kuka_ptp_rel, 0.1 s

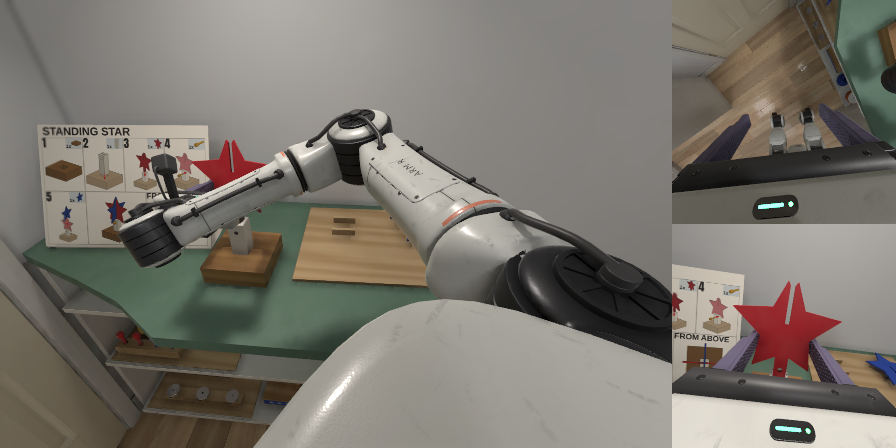R joints 94 44 -109 98 23 -113 -65, 575 -455 191, 40 -89 -23, -91 -41 0, 89. L joints 119 12 -88 77 117 -104 69, 440 25 302, 0 0 -100, 0 -100 0, 128. Torso joints 343. Base. Head -60 35. Camera 114 -76 489, 41 -71 -57, -86 -50 0

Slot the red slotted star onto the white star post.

R: PTP_REL {A1 0.43, A2 -1.11, A3 -2.16, A4 -0.21, A5 -0.11, A6 -0.61, A7 1.64}
R: GRIP(78.8)
L: PTP_REL {A1 -0.02, A2 0.07, A3 -0.09, A4 0.15, A5 0.01, A6 0.13, A7 0.03}
